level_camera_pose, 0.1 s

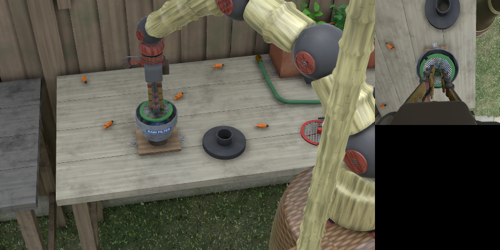R -108 1151 1323, 1 100 -1, 7 -1 -100, 14. Camera 1316, 0 68 73, 100 1 0
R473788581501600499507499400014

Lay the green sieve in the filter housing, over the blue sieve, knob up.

R473793581501600499507499400000
